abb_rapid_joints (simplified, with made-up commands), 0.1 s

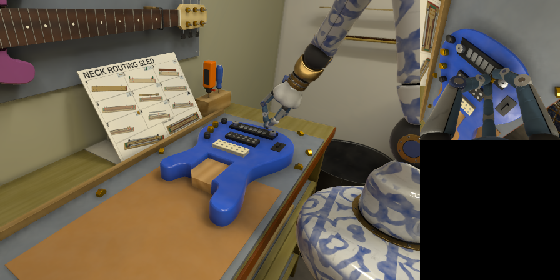R joints 26 18 -18 125 57 29 88, 439 -245 107, 46 0 -89, -89 0 -46, 10, tips 0 -7 143, 16 4 146, -15 4 146. Torso joints 592. Base. Camera 139 558 459, 49 -75 -45, -83 -56 3
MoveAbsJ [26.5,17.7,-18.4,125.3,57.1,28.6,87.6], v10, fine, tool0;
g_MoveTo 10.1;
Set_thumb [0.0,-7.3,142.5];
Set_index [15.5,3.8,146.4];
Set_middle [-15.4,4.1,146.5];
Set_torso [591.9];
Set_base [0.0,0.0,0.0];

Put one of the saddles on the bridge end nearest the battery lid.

MoveAbsJ [27.0,18.4,-17.9,125.5,58.1,28.3,86.2], v40, fine, tool0;
g_MoveTo 0.0;
Set_thumb [0.0,-7.4,142.2];
Set_index [1.7,1.5,140.2];
Set_middle [-1.5,1.4,140.3];
